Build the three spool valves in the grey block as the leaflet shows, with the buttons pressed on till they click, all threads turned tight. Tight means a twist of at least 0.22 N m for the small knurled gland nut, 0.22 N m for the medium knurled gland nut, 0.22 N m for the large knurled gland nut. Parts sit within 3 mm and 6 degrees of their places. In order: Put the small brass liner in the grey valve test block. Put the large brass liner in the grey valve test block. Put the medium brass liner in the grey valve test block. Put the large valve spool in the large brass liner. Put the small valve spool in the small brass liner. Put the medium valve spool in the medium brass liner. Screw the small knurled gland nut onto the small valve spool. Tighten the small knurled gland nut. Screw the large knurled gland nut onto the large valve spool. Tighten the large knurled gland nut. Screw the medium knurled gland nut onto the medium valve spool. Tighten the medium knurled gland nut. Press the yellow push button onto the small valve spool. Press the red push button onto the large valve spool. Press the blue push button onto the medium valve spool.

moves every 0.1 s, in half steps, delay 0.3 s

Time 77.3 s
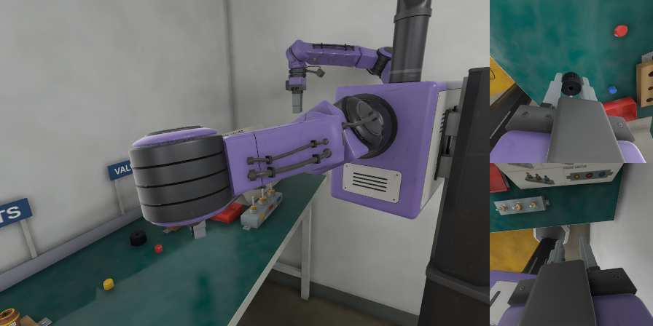C516 R551522497500600500541500591031e634478497 L465587392499600499456500590036e480517311

L592472608e493432630
L592474606502504499500e502446629
L589478603e512456629
L579492593502502499500e516470616
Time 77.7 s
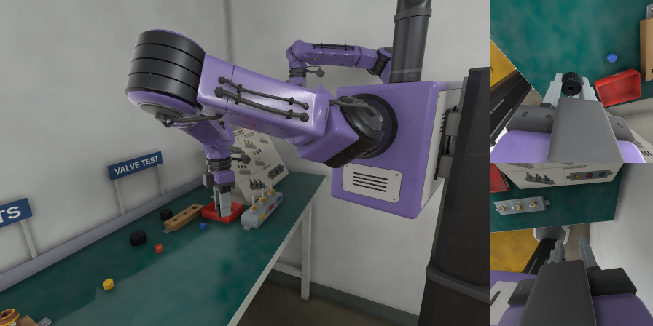C516 R551522497500600500541500591031e634478497 L481582410499600499457501590036e475493334

L565506577e516486597
L541524548
L519534523
L502534507
